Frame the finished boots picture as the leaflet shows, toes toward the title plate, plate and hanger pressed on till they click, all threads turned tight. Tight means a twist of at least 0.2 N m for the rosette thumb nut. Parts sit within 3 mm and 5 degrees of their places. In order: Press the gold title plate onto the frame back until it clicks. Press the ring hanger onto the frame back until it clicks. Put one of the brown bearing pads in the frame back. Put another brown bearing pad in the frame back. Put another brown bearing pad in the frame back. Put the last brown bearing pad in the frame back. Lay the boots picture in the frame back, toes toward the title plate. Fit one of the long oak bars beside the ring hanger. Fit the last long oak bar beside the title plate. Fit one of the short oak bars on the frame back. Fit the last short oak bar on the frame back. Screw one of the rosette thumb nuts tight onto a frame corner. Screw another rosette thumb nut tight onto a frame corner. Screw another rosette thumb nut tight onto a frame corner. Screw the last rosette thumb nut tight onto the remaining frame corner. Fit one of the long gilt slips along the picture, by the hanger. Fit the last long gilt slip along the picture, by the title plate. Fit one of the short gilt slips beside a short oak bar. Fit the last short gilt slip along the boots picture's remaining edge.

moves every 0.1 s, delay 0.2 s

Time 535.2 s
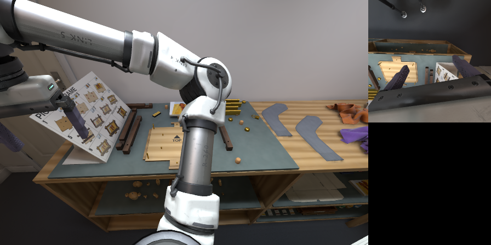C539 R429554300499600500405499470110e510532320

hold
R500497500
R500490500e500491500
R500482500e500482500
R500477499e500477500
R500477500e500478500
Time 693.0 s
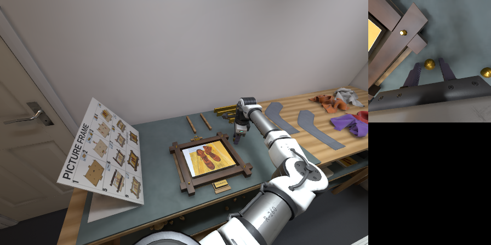C539 R571642384500600500523500597046e570583294

R500500500500500500460
hold
hold
R500500500500500500468
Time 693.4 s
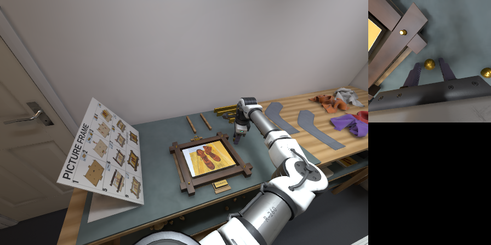C539 R571642384500600500523500597046e570584294

hold
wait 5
R500492500
R498483500
R493473499e501490498
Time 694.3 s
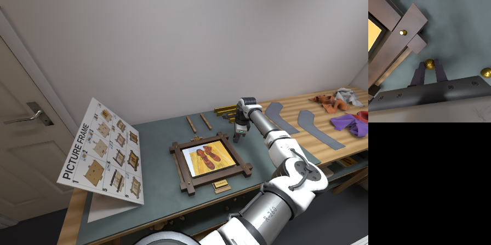C539 R571642384500600500523500597024e570583294

R486469497500498500500e501490499
R479472496499487500500e500489499
R473479495499475500500
R466486494500466501500
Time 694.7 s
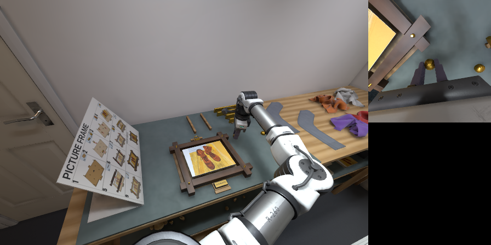C539 R568632384500600501522500598024e571580293

R461491492500462501500
R457495491499460501500
R454498491499460500500
R452499491500460501500
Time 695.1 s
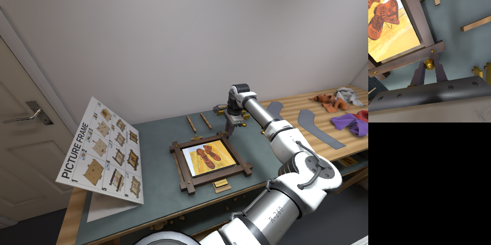C539 R555625381500600500478500597024e571576293

R451499491500460501500
R452498491500461501500
R452498490500461500500
R452498490499460500500
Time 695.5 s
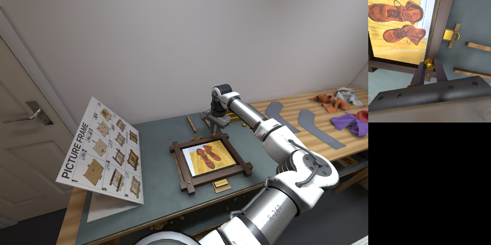C539 R535624377500600500428500569024e570575294

R452499491499460500500
R452499491499460501500
R453499491500461501500
R457499491500461501500
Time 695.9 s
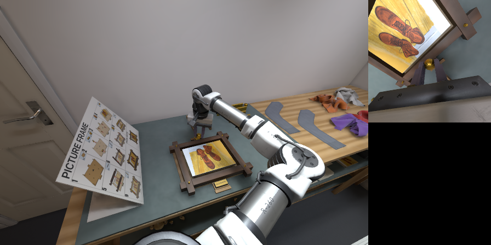C539 R515623373501600500402501518024e566575300

R462500492500461501500
R466501493500467500500e487505515
R471502495500476500500
R479506496500487500500
